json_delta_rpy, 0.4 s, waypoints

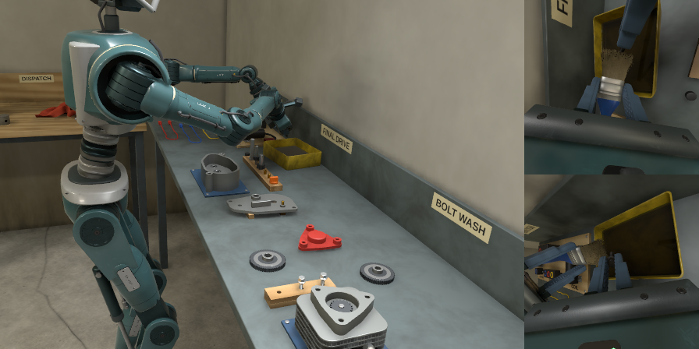R 618 190 127, 51 52 -68, 21 -85 -49, 12. L 626 270 138, 51 -30 -81, -82 11 -56, 38. Base. Camera -41 -1336 606, 33 87 -37, 94 -34 5

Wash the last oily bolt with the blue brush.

{"right": {"position": {"x": -0.1, "y": 0.0, "z": -0.1}, "grip": 0.00}, "left": {"position": {"x": -0.9, "y": -6.1, "z": -5.7}, "rotation": {"roll": 0.0, "pitch": 0.0, "yaw": 0.5}, "grip": 0.25}}
